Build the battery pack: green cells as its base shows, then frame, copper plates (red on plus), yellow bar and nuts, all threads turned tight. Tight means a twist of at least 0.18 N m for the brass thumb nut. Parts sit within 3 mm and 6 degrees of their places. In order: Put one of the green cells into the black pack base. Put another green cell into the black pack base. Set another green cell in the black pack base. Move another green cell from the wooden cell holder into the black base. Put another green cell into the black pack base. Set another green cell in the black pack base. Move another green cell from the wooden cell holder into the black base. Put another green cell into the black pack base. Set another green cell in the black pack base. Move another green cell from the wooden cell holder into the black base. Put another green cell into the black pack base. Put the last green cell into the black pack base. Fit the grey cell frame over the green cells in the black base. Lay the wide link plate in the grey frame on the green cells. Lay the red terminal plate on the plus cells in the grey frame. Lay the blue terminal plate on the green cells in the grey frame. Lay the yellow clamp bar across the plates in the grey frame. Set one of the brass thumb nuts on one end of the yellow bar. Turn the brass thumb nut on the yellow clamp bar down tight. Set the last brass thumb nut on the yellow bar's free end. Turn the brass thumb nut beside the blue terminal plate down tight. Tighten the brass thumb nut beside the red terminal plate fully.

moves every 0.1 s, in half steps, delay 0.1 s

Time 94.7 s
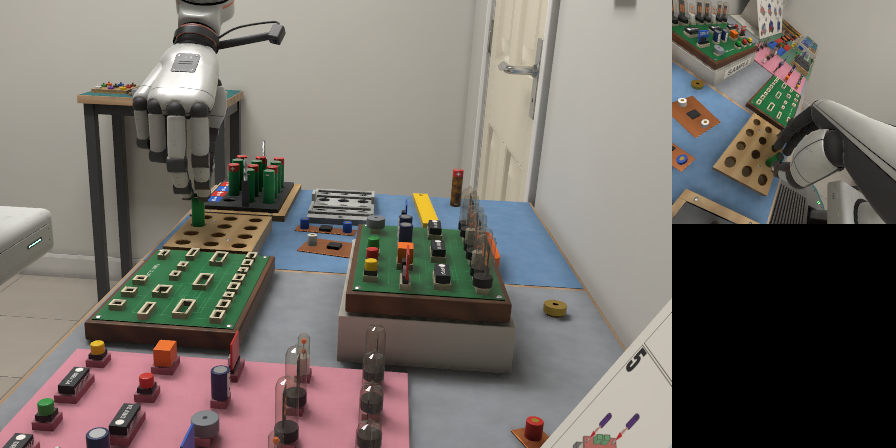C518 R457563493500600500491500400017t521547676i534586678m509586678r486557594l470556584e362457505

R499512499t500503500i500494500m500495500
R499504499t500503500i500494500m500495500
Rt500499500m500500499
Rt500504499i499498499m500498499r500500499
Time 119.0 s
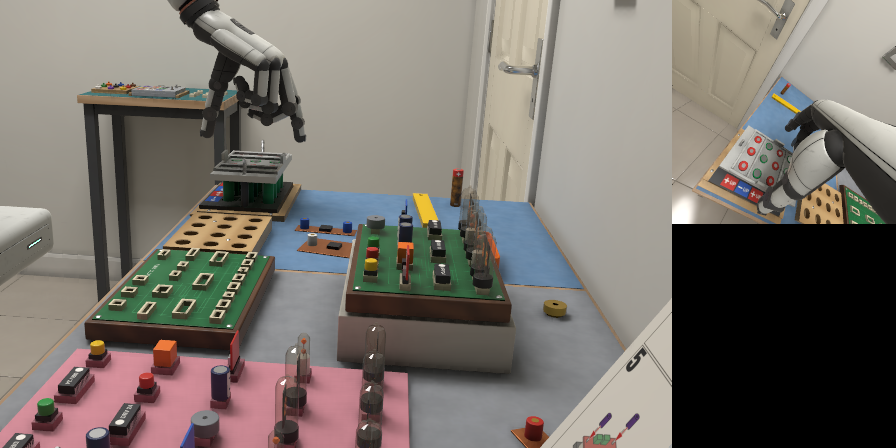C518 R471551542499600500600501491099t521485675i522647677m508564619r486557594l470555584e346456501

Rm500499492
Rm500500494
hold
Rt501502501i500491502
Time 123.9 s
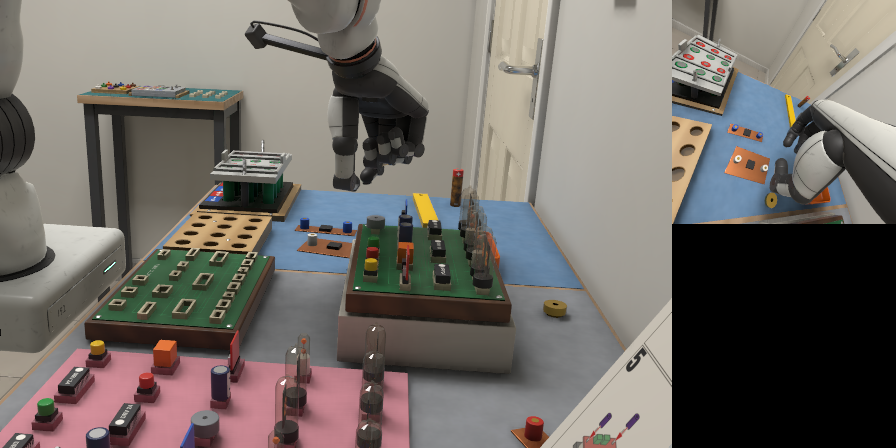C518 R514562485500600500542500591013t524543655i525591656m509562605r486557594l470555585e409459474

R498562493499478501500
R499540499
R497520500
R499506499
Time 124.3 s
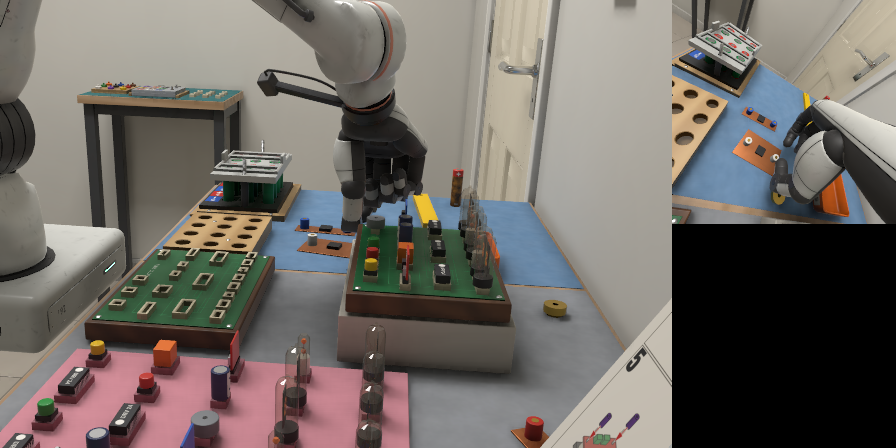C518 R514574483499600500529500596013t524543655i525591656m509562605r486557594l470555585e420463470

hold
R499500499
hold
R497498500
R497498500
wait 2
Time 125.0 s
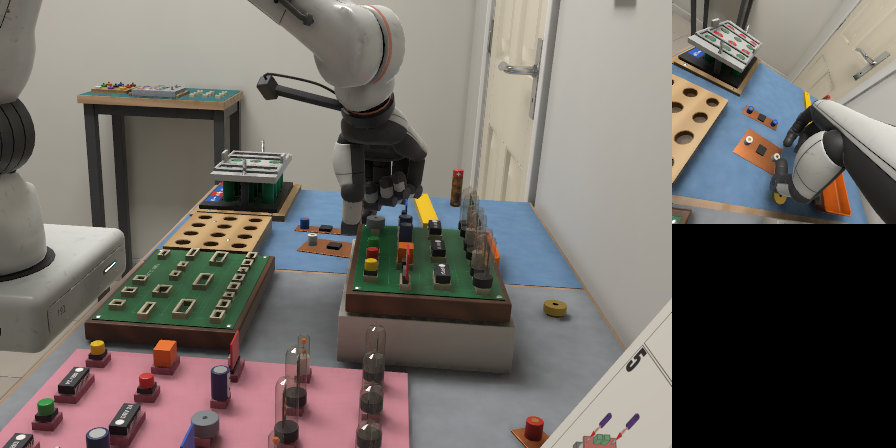C518 R514575483499600500529500596013t524543655i525591656m509562605r486557594l470555585e420463470

hold
R497498500
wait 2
R497508500
R496520499
R497526497
R497524497t500503500i500498500
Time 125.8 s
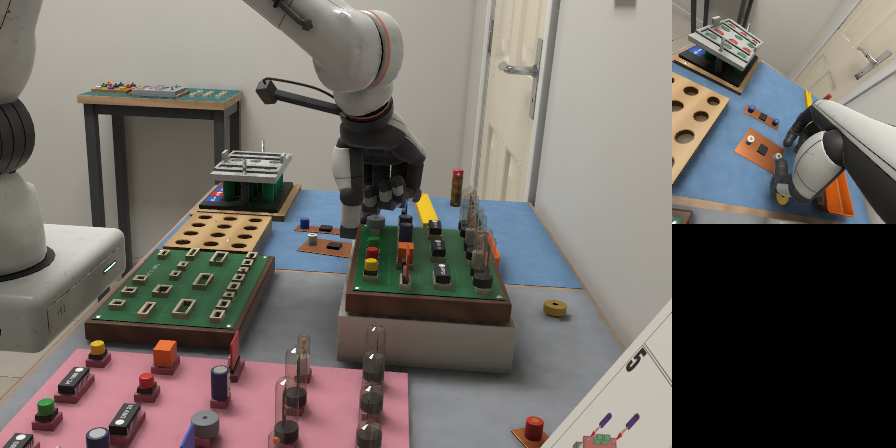C518 R514577483499600500529500596013t524543655i525591656m509562605r486557594l470555585e421463470

R499518499t500505500i500495500
R499514499t500505500
Ri501495500
R497500500t500502500i501495500
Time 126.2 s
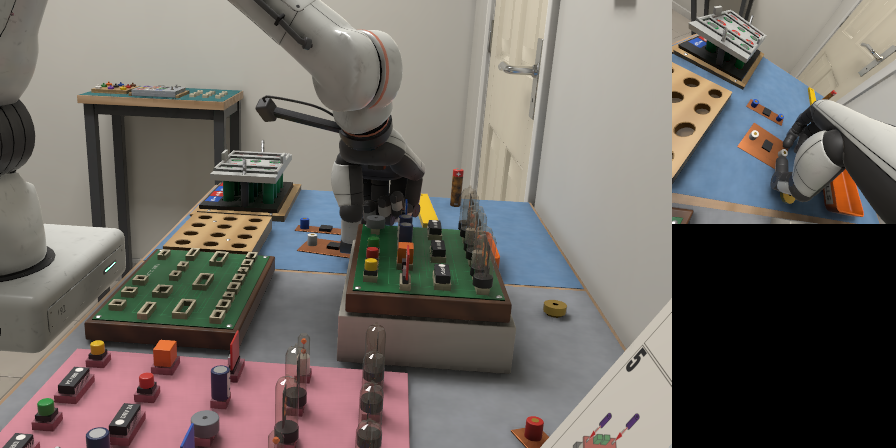C518 R514582483499600500529500596006t525547655i525587656m509562605r486557594l470555585e423464470

Rt500502500i501495500
Rt500503500i500495500
Rt500504500i500495500
Rt500502498i500497498r500500499l500500499
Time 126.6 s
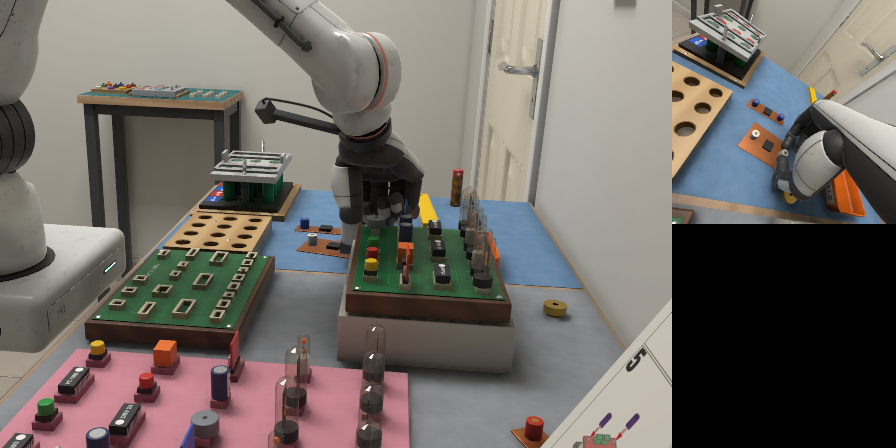C518 R514582483500600500529500596002t525549655i526582657m509562605r486557594l470555585e423464470

Rt501509495i502491495m500500497r500500496l500501497
Rt502515492i503485491m500499495l501501496
Rt502517492i503484491r500500496l501501496
Rt502518492i503483491m500500495r500500496l501501496
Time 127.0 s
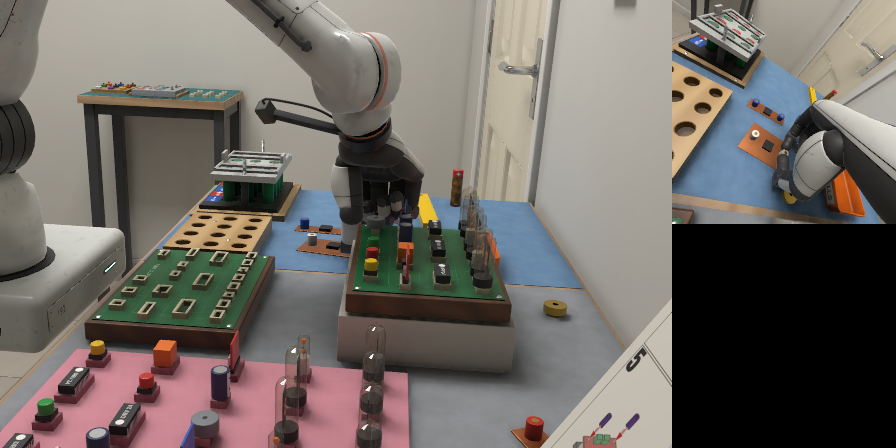C518 R514582483500600500529500596000t525551654i526580656m509562602r486557591l470556582e423464470

R500494500m500500496r500500496
R499472501m500500496r499501496l501501497
R497444503m500500496r499501496l500501497
R492418509500496500500
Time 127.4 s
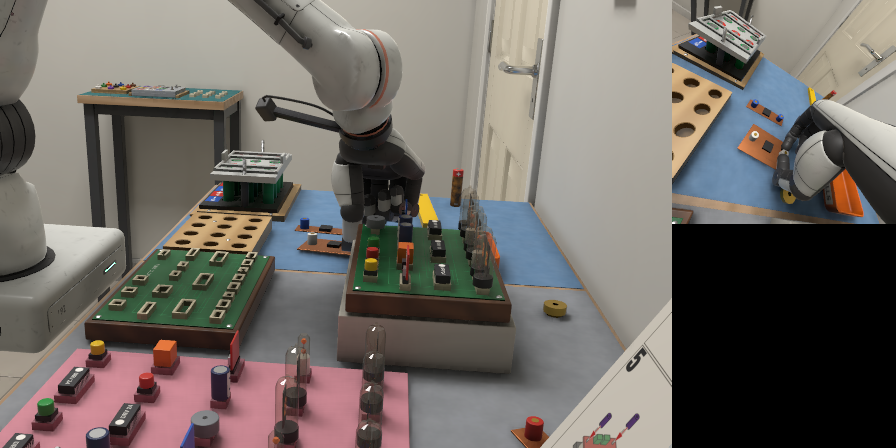C518 R514580483499600500529500596000t524551654i526580657m509562597r486558586l470558578e422464470

R485404521500494500500m500500496r500501496l500501497
R475406540500492500500m500501496l500501497
R465418556500492500500
R457440570501492501500m500502498r500502498l500500498
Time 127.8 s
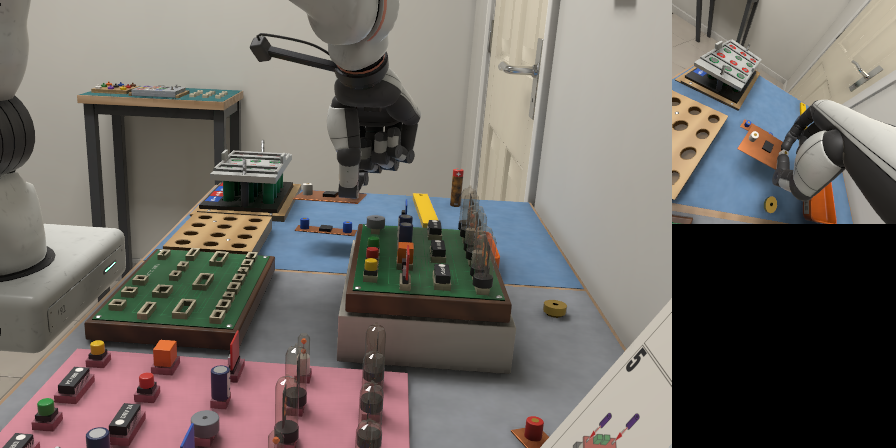C518 R511561488501600500526500597000t524551654i526580657m509562592r486559581l469559574e412460473

R450458583501490501500
R445478588500490503500
R443490590501492501500
R445496588501492501500
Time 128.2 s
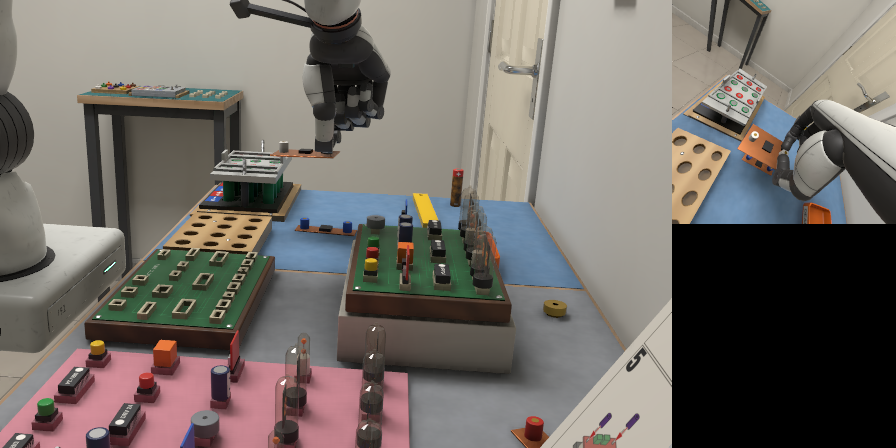C518 R501552505500600499519501598000t524551654i526580657m509564590r486560580l469559572e401457478

R445498591501490501500
R443500593503490500500
R443500590504492501500
R447506586504494501500
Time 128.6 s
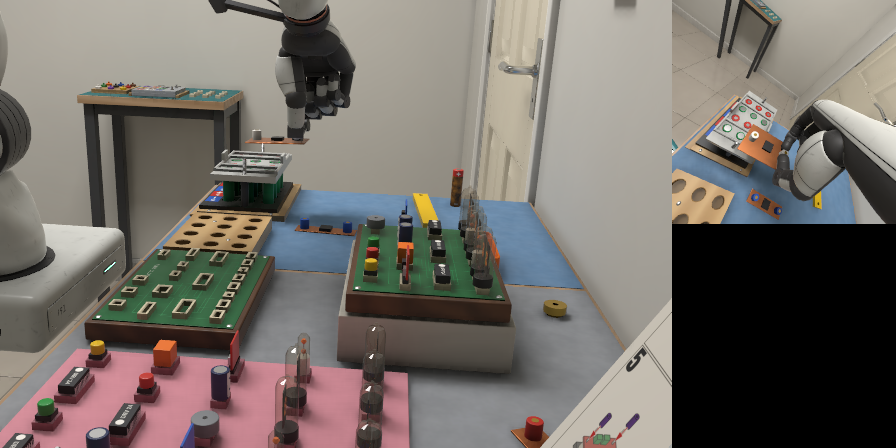C518 R489552525500600499512501599000t524551654i526580657m509564590r486560580l469559572e392456479

R453516577503496500500
R470528549
R489532517503498500500
R497524500
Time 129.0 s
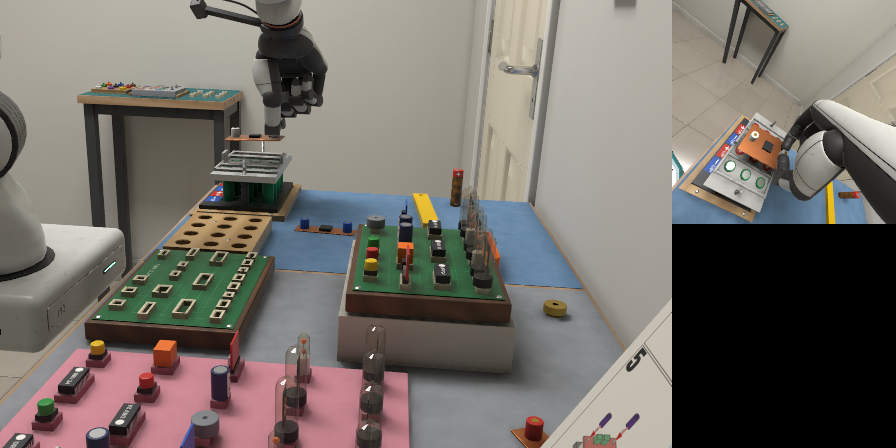C518 R480555541501600499509501600000t524551654i526580657m509564590r486560580l469559572e389456479

R500510497
R500502497
hold
hold
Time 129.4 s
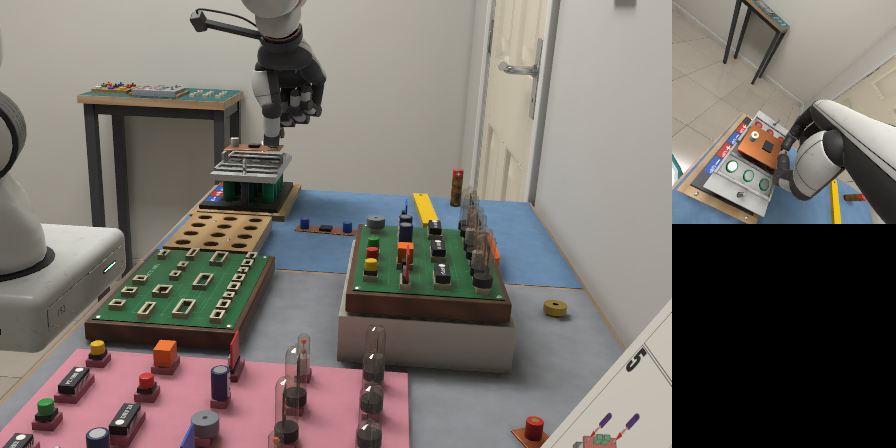C518 R480558541500600500508500600000t524551654i526580657m509564590r486560580l469559572e390456480

hold
R499508496507504504500
R499518496513508507500
R499522496
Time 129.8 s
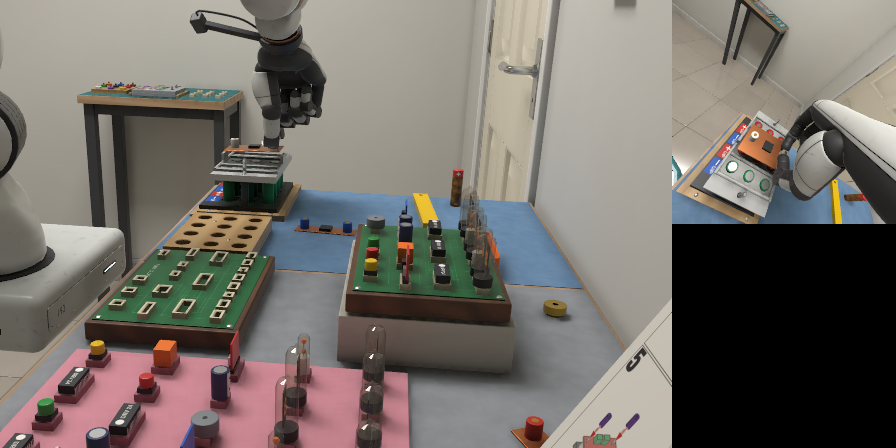C518 R479559541499600502509498600000t524551654i526580657m509564590r486560580l469559572e390456480

R500518497
R499514499
R499510499
R499506499
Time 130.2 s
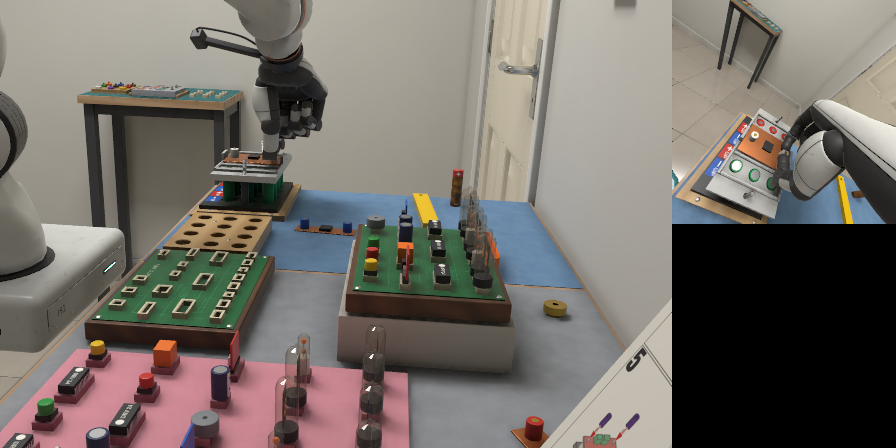C518 R479564541497600505512495599000t524551654i526580657m509564590r486560580l469559572e393456480

R499504499t503513494i503487492
Rt501504498i501495498
Rt500499500i499500500
Rt500499500i499501500
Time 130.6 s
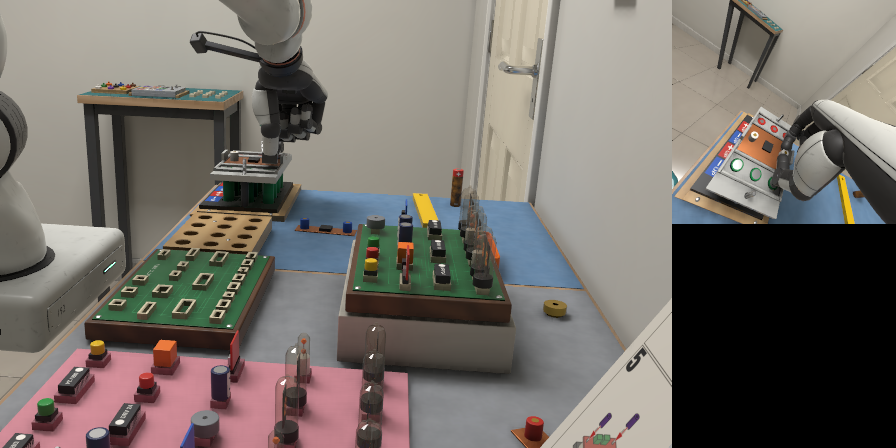C518 R479565541497600505512495599000t524551654i527580657m509564590r486560580l469559572e393456480

Rt500498500i500502500
Rt500498500i500502500
Rt500495500i499506500m500499502r500499502l500499502
Rm500499508r500496504
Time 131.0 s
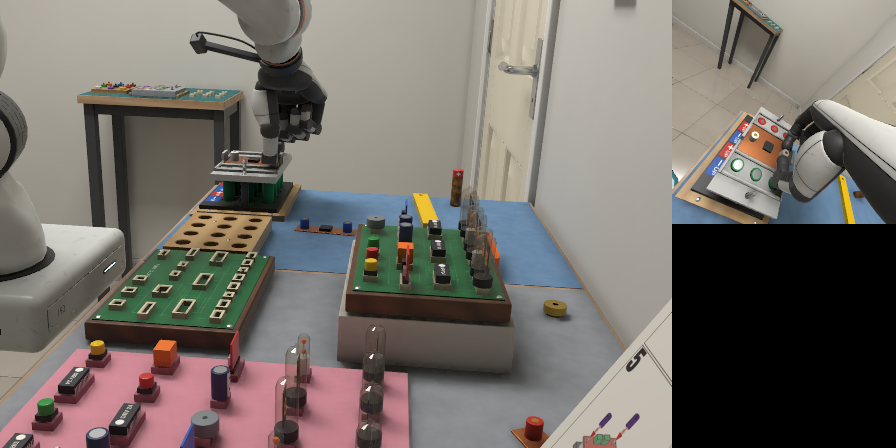C518 R479565541497600505512495599004t524548654i526583657m509564590r486560580l469559572e393456480

Rt500499500m500497510r500498508l501497507
R499494499t500500501m500499510r500499506l501499505
R500470497t500498500i500503499m500500503r500500504l502497505
R501442493500504500500m500500503r500500503l501498504
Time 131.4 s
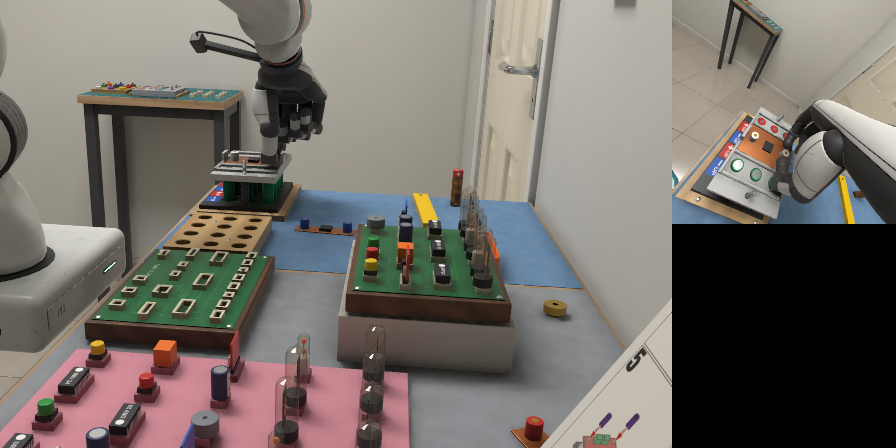C518 R479564541497600505512495599008t524545655i525588657m509561601r486558587l469556578e393456480

R507418479501522499500i500502500m500500503r500500503l501498504
R512410462501540501500r500500503
R522424437501552501500m499501503r500500503l500501502
R531448416501554501500r499500503
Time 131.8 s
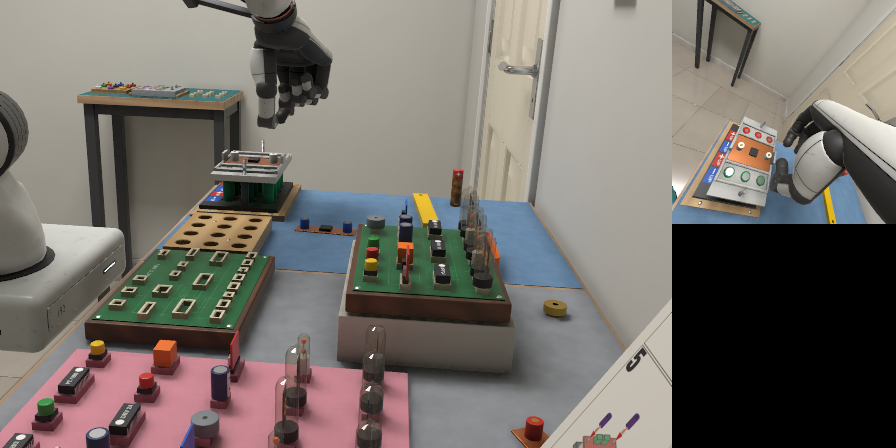C518 R482546533499600507537494593012t524543654i525591657m509562604r486557592l470554583e378456477

R537472402500556500500m500500501l500501501
R540490396500556500500r500500501
R540500396499554501500
R540502396499554501500l501500501
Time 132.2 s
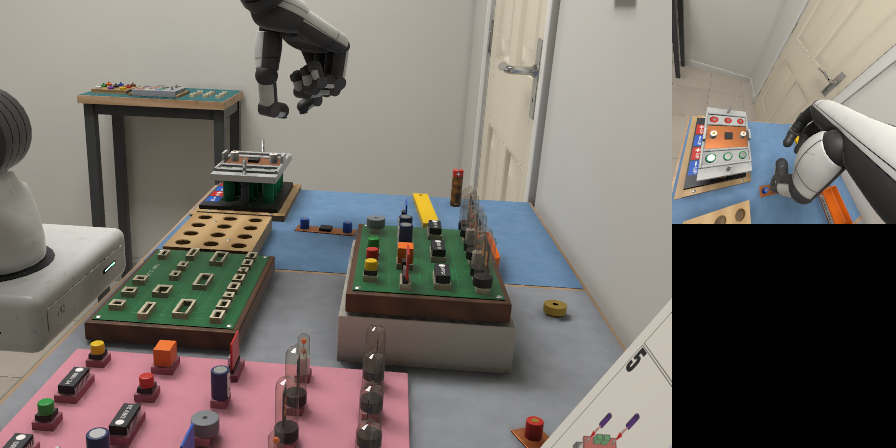C518 R490542515501600509568493573012t524543654i525591657m509562605r486557594l470555584e370457478

R541500398497554500500
R540500399497554500500
R540502396497556500500
R540502396496556501500
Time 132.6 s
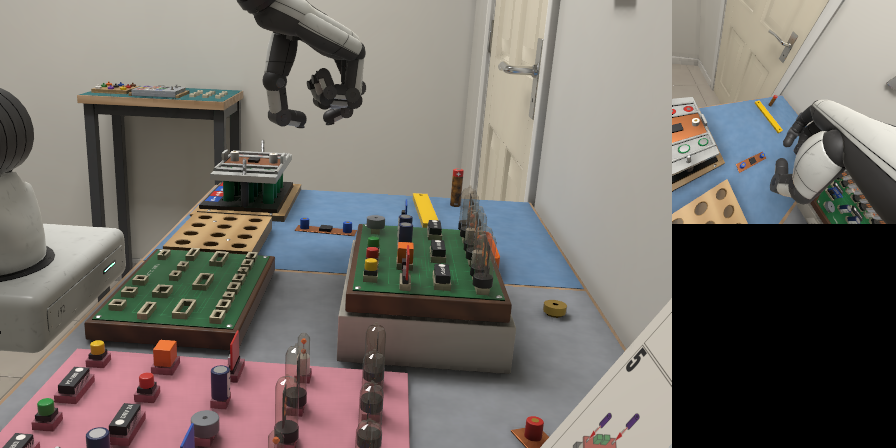C518 R500542490503600509594494535012t524543654i525591657m509562605r486557594l470555585e368457481

R540500396496556501500
R541500398497554500500
R542502396497556500500
R542502396496556501500
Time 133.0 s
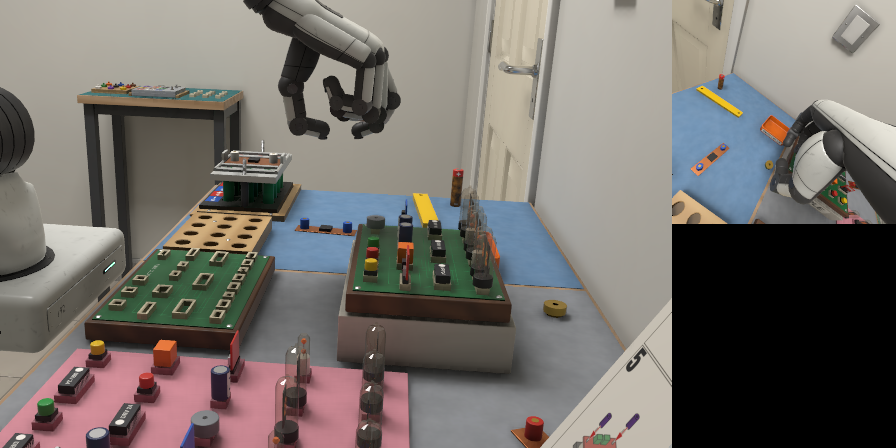C518 R508542468504600508600496494012t524543654i525591657m509562605r486557594l470555585e374457481

R541500398496554501500
R541500398496554501500
R540502399496556501500
R541502398496556501500
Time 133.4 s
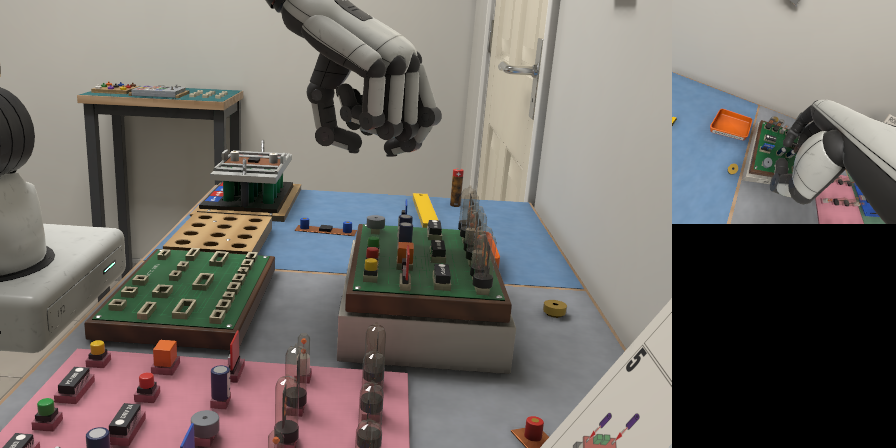C518 R517542446505600506589498454012t524543654i525591657m509562605r486557594l470555585e384456479

R542502396494556503500
R542502396496554504500
R541502398497556503500
R541502398497556503500
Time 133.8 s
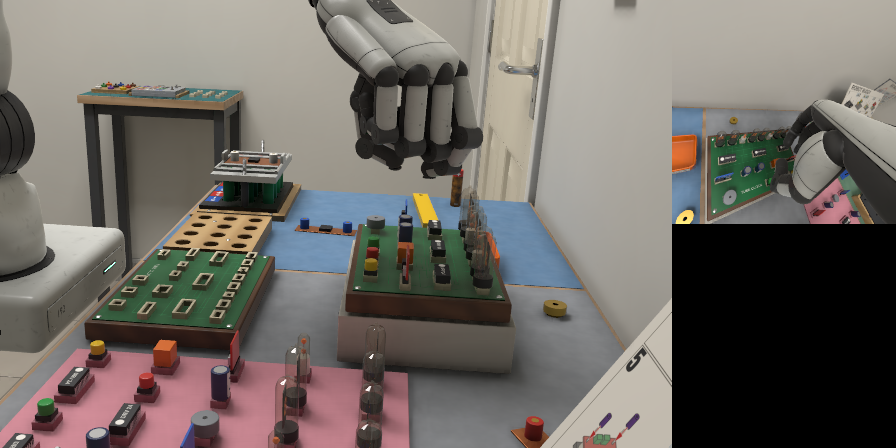C518 R526542423505600504563501422012t524543654i525591657m509562605r486557594l470555585e401457474

R542502396496556504500
R542504399496554504500
R541508398496556504500
R540514399496556504500
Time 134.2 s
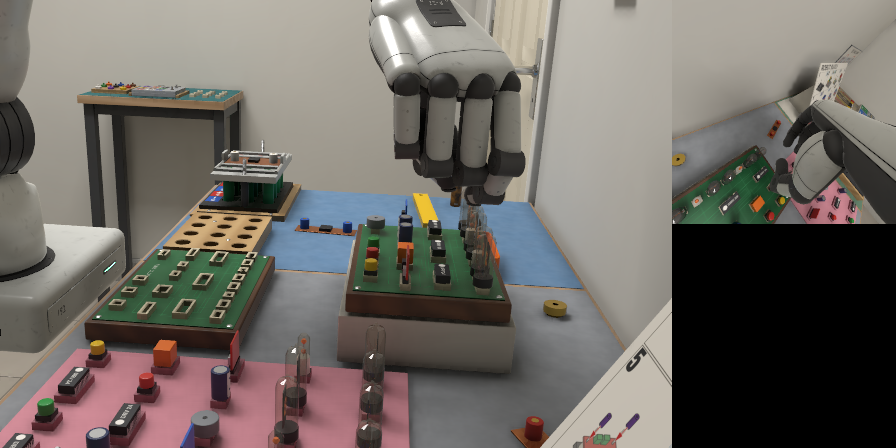C518 R534542404503600503531501405012t524543654i525591657m509562605r486557594l470555585e417462468

R537526408496552504500
R533536420497546503500
R529556430497542503500
R526578439499536504500
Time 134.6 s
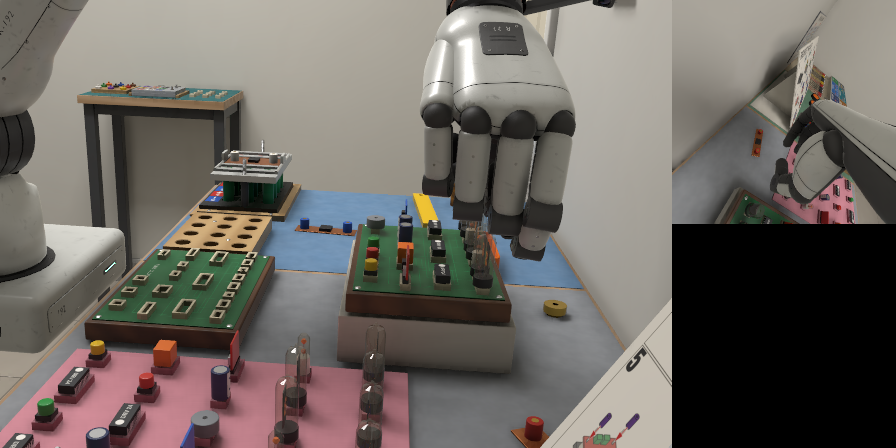C518 R542549383501600501489501401012t524543654i525591657m509562605r486557594l470555585e443481455

R519596452499524504500
R511602469499510501500
R504586487499502499500
R500564497
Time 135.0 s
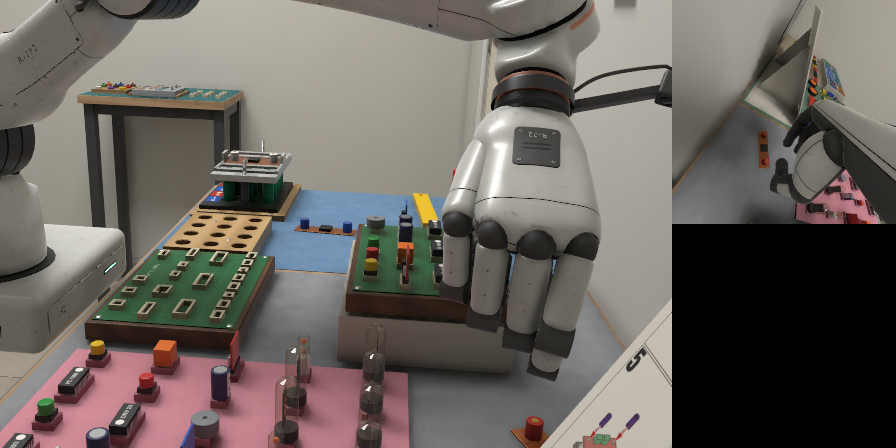C518 R545569375500600501478501403012t524543654i525591657m509562605r486557594l470555585e453493449

R499538501
R500516503
R500504503
hold
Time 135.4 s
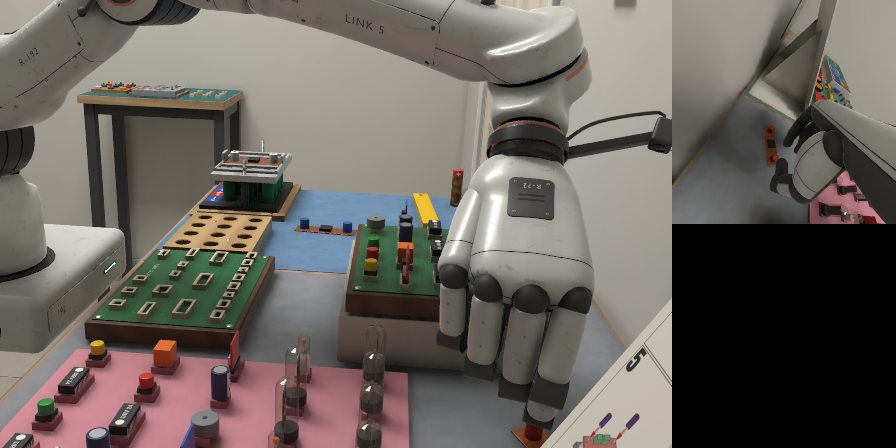C518 R545574375500600500478500402012t524543654i525591657m509562605r486557594l470555585e453494449

hold
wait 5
R500510503
R501522504
R500530503
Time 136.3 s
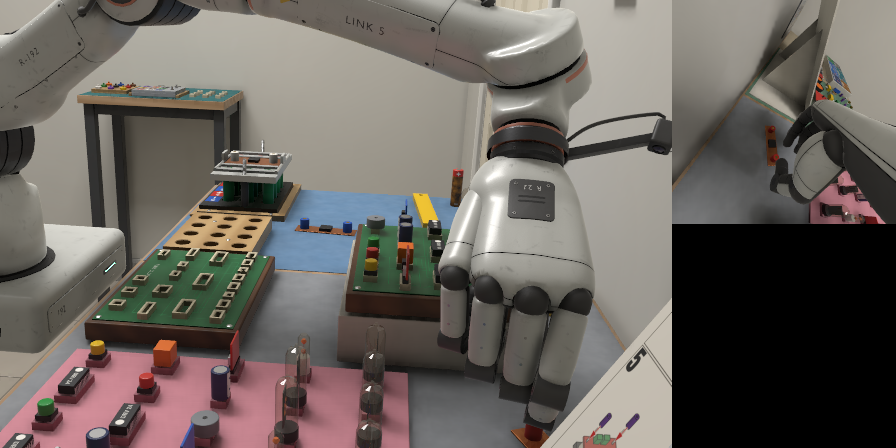C518 R545575375500600500478500402012t524543654i525591657m509562605r486557594l470555585e453494449

R499528501t500502500i500497500
R499522501t500505500i500495500
R499512501i500495500
R499504501i500495500
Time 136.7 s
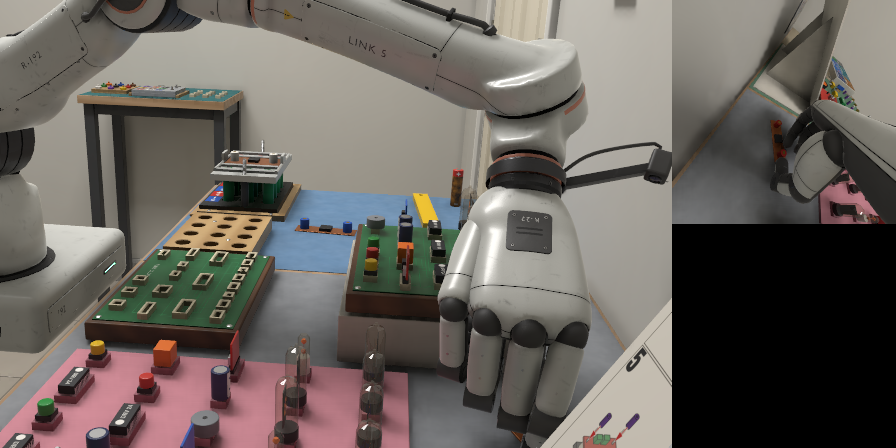C518 R546582376500600500478500402009t524545654i525589657m509562605r486557594l470555585e454496449

Rt500502501i500495500
Rt500502500i500495500
Rt501503500i501494500
Rt500504500i501494500
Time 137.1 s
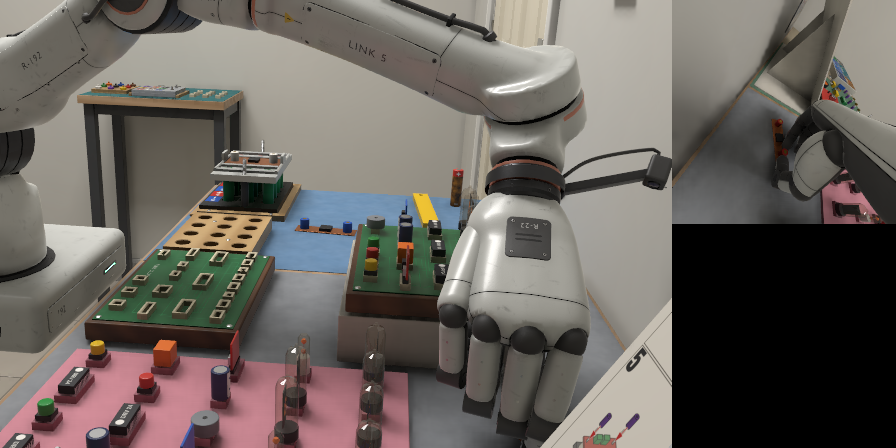C518 R546583376500600500478500402002t524549655i525583657m509561605r486557594l470555585e454496449

Rt501502499i501497498l500500499
Rt501509495i502491494m500500497r500500496l500501497
Rt502516491i503485490m500499495l501500496
Rt502517491i503484490r500500496l501501496
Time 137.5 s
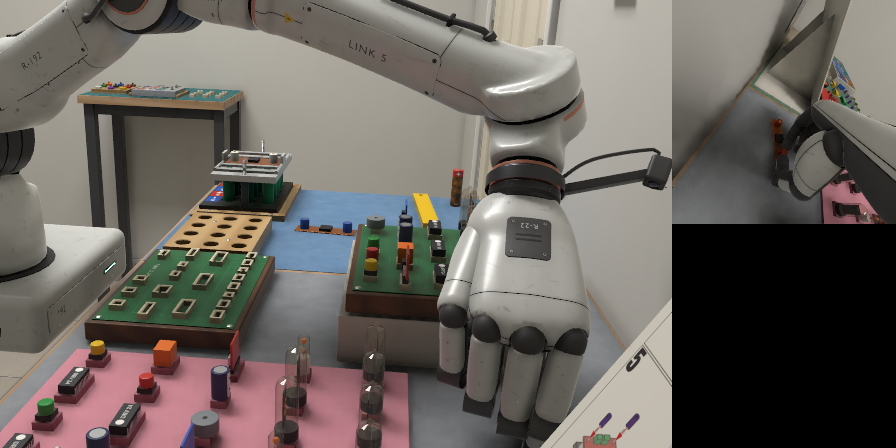C518 R546583376500600500478500402000t525550654i526580656m509562603r486557592l470556583e454496449

Rt502517492i503483491m500500495r500500496l501501496
R497494500m500500495r500500496l501501496
R499470501m500500496r500501496l500501497
R497442503500498500500m500500496r499501496l500501497
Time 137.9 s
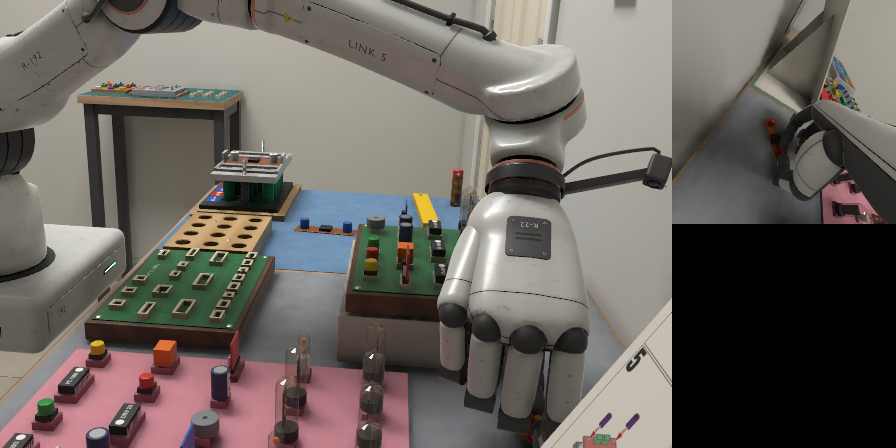C518 R545582376500600500478500402000t524551654i531579656m509561597r486557586l470557578e454496449

R494414509500494500500t504517492m500500496r499501496l500501497
R490402516500492500500
R485398530500488500500t505517492m500501497r500501497l500501497
R478404543500484500500
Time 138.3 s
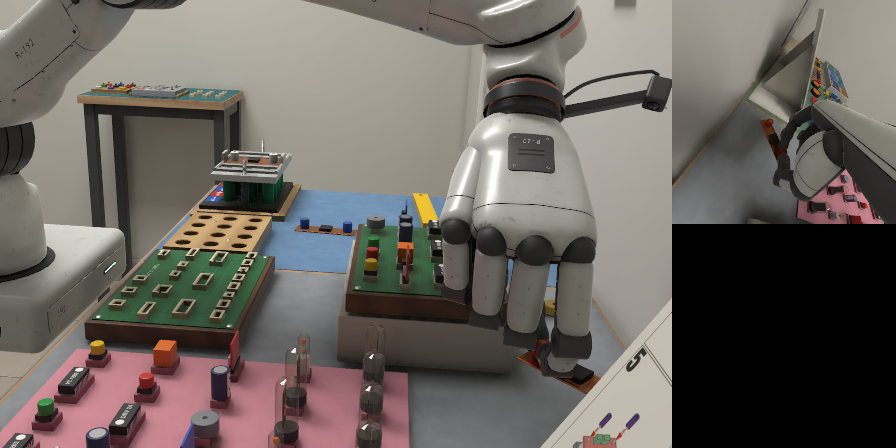C518 R545563378500600500483500401000t523552654i532579657m509561592r486558582l470558574e451490451

R471414558500482500500i498483490m500502498r500502498l500501498
R466426570500482500500
R460446581500482500500
R456460588501482501500t504517492i503484491m500501499r499502499
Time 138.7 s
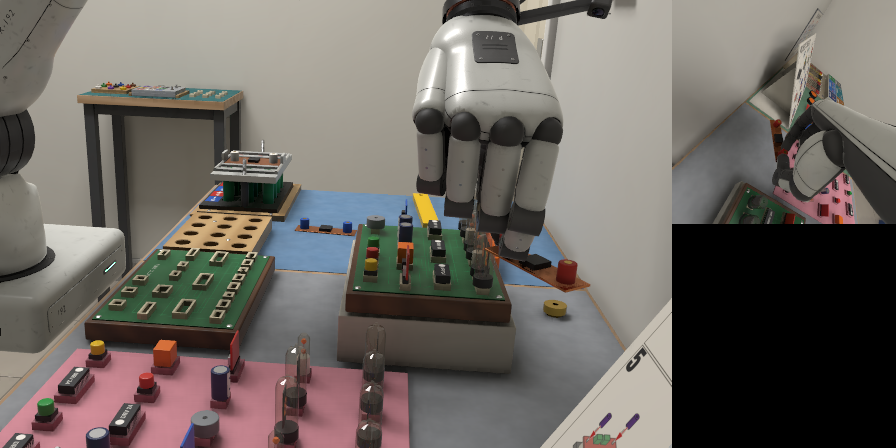C518 R537545394501600500498500400000t525551654i526579656m509563590r486560580l469559572e434472461

R455476595501482501500
R455486595501482501500
R452494598501482501500
R450496597501482501500
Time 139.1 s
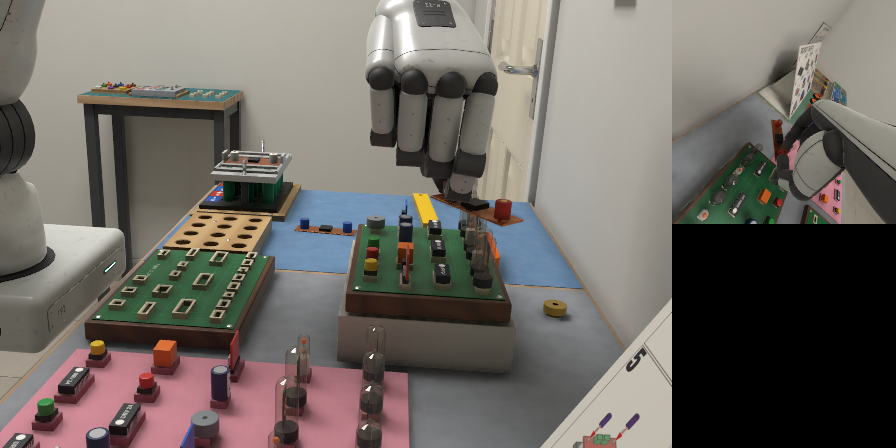C518 R528542414501600499512499401000t525551654i526579657m509564589r485561579l469559572e418462471

R452500598501482501500
R455500595501482501500
R455498595501482501500
R453498594503482503500
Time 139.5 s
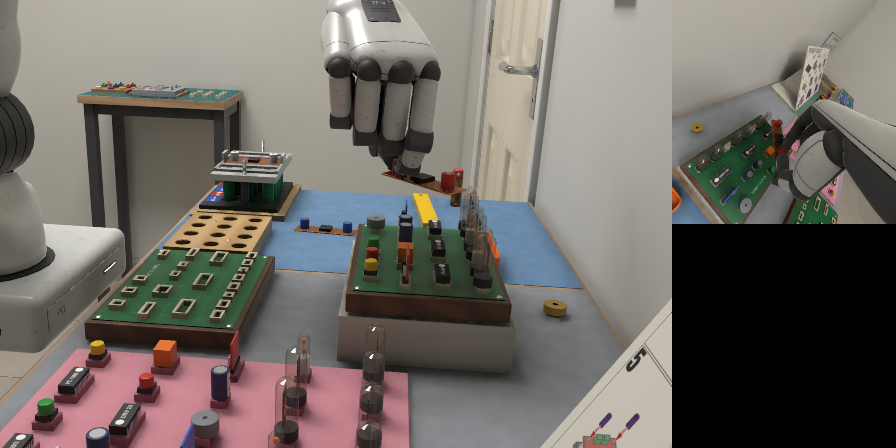C518 R519542433501600499524499403000t525551654i526579657m509564589r485561579l469559572e406458476

R452498595503482503500
R452498598501482501500
R455498598503482500500
R455500598504480501500
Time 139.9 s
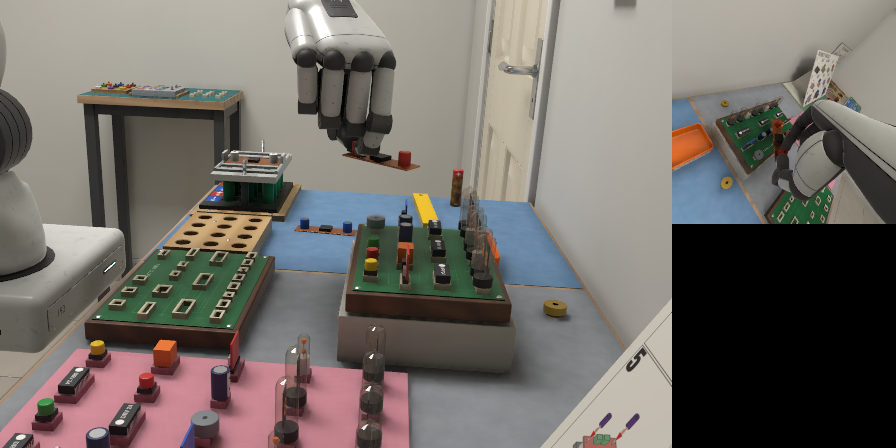C518 R509542454501600498537498407000t525551654i526579657m509564589r485561579l469559572e392456479

R453500597503480503500
R453498597503482503500
R455498595504482501500
R456498597504482501500
